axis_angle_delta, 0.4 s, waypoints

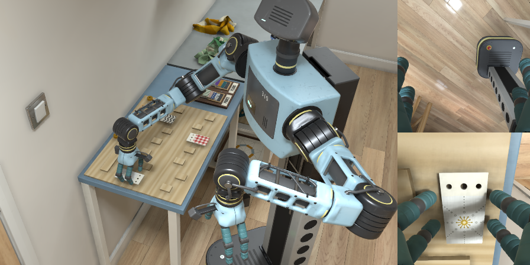R 493 -226 33, 0 0 -100, 67 74 0, 55, tips 18 -36 130, 19 35 131, -19 35 131, -19 -36 131. L 384 370 396, 0 0 -100, 0 -100 0, 112, tips 19 66 131, 19 -66 131, -19 -66 131, -19 66 131. Base. Camera 676 936 1288, -27 -69 -67, -94 35 2

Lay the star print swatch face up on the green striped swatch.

right position: 0.1 0.0 -1.0; rotation: 0.28 -0.95 -0.10 0.1; gripper: 5.8; thumb: 0.0 -0.2 0.1; index: 0.0 0.2 0.0; middle: 0.0 0.2 0.0; ring: 0.0 -0.2 0.0
left position: 0.0 0.0 0.0; rotation: 0.58 -0.81 0.04 0.1
base: 0.0 0.0 0.0
